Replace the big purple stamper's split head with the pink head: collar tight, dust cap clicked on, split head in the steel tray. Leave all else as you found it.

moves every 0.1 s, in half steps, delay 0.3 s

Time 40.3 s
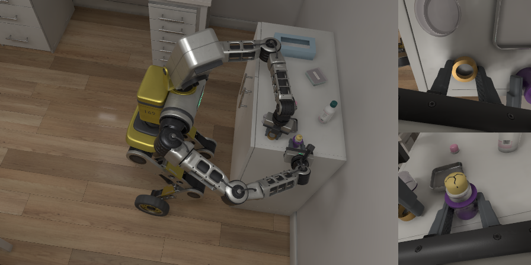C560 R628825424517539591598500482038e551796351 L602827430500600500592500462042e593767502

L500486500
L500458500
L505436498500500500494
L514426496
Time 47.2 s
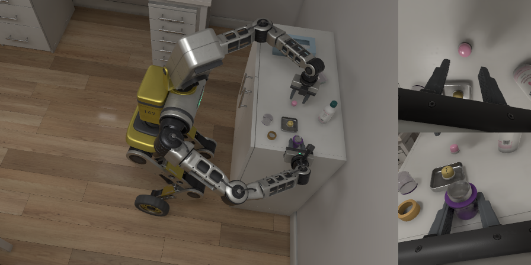C560 R628825424517539591598500482038e551796351 L634813473500600500592500462048e586764528

hold
L498538499
L497572498
L496564500
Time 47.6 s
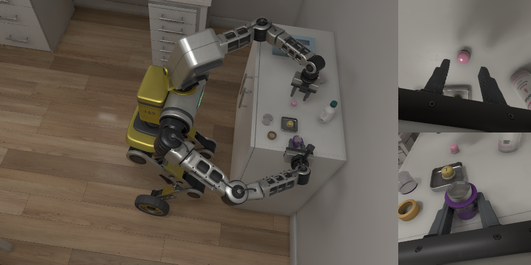C560 R628825424517539591598500482038e551796351 L634813475500600500592500462048e586764528

L497534501
L500514500
hold
hold
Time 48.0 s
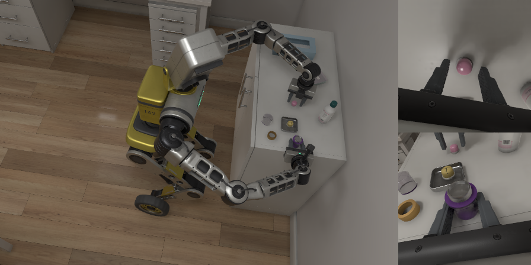C560 R628825424517539591598500482038e551796351 L634825474500600500592500462048e586769529

L500498500500500500471
hold
L500500500
hold
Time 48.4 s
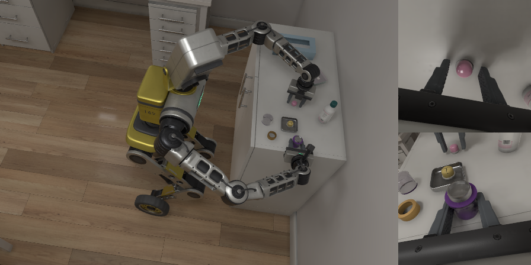C560 R628825424517539591598500482038e551796351 L634826474500600500592500462030e586769529

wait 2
L500474500
L499446497500498500500
L497426485500492500500
L496424470500486500500e505460475
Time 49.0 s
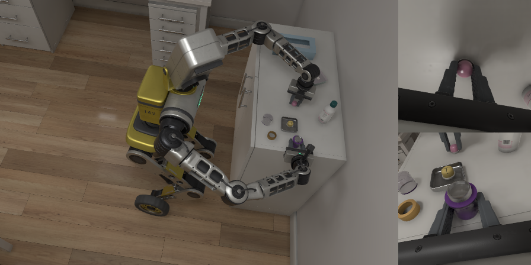C560 R628825424517539591598500482038e551796351 L634826474500600500592500462024e586769529

L492440440500484500500
L490462416502484501500
L488482404502482501500
L487494401500482500500
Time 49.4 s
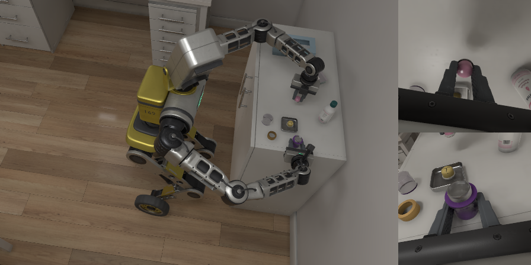C560 R628825424517539591598500482038e551796351 L633810470500600500595500469024e588761523

L487500401498482499500
L488502399498484499500e508492417
L488504399498484499500
L488506404500482500500
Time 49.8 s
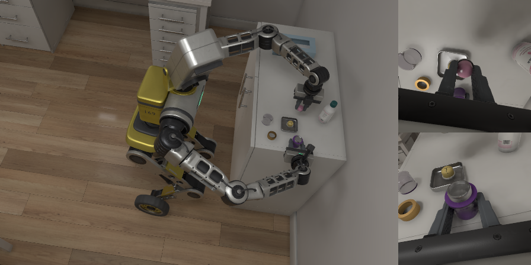C560 R628825424517539591598500482038e551796351 L630806449500600501598501481024e592760506

L491518419500482500500
L493524439498484499500
L496516466498490499500
hold
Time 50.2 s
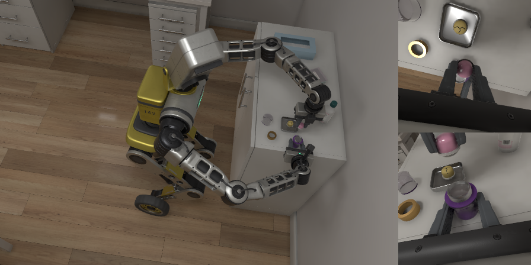C560 R628825424517539591598500482038e551796351 L628807427499600501600501495024e592760487

L500500500
hold
hold
L500506500
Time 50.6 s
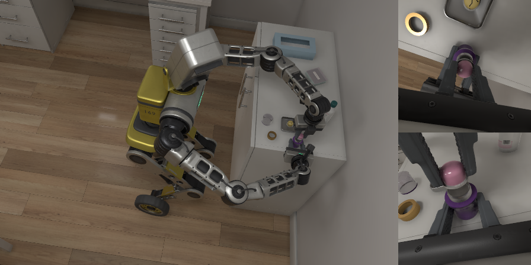C560 R628825424517539591598500482038e551796351 L627810421500600500600500501024e591761483

L499514502
L499520502
L500520500
hold
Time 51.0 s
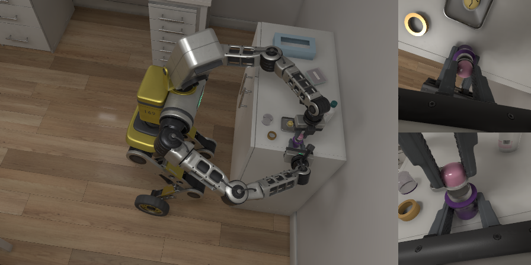C560 R628825424517539591598500482038e551796351 L627812421500600500600500501024e591762484

hold
L502502501500500500516
hold
hold
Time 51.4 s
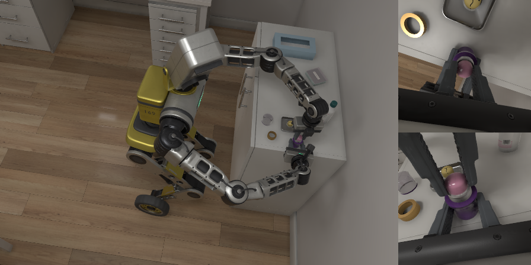C560 R628825424517539591598500482038e551796351 L627814421500600500600500501024e592763484

L500500500
L500496500
L500476500
L494458503501502498518
L464466512501514498500e500476532
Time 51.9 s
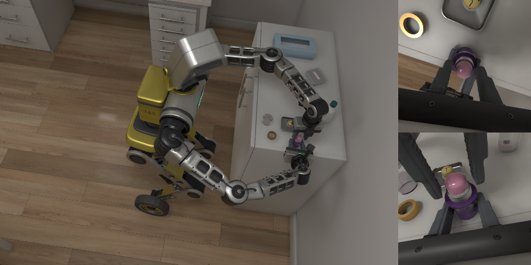C560 R628825424517539591598500482038e551796351 L627814421500600500600500501040e592763484

L431486525500528500500e505482560
L412506533499534502500e506492567
L408522533501534503500
L422532527502534501500
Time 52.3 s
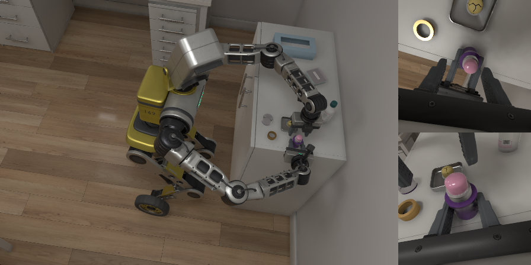C560 R628825424517539591598500482038e551796351 L620808424501600500600499490058e592759490

L443534520500534500500
L469524510499522502500
L489510503
hold
